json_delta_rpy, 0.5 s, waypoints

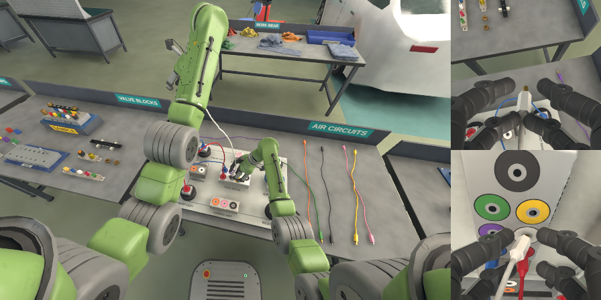R 530 -28 97, 1 49 -87, -100 1 0, 20, tips 18 -18 147, 18 18 147, -18 18 147, -18 -17 147. L 659 192 484, 23 53 -82, 92 -40 0, 19, tips 18 17 147, 18 -18 147, -18 -12 147, -18 5 144. Base. Camera 111 2 812, 63 2 -78, 3 -100 0

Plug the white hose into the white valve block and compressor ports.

{"right": {"position": {"x": 0.0, "y": 0.1, "z": 0.0}, "rotation": {"roll": 1.2, "pitch": 0.6, "yaw": 1.3}, "thumb": {"thumb_x": 0.0, "thumb_y": 0.3, "thumb_z": -0.5}, "middle": {"middle_x": 0.0, "middle_y": 0.8, "middle_z": 0.2}, "ring": {"ring_x": 0.0, "ring_y": 0.1, "ring_z": 0.0}}, "left": {"position": {"x": 0.4, "y": -1.1, "z": -0.4}, "rotation": {"roll": 0.0, "pitch": 0.2, "yaw": -0.3}, "grip": 0.16, "thumb": {"thumb_x": 0.0, "thumb_y": 0.4, "thumb_z": -0.7}, "index": {"index_x": 0.0, "index_y": 0.1, "index_z": 0.0}, "middle": {"middle_x": 0.0, "middle_y": 13.5, "middle_z": -5.6}, "ring": {"ring_x": 0.0, "ring_y": -15.6, "ring_z": -8.2}}, "base": {"forward": 0.1, "left": -0.3, "turn_left": 0.0}}
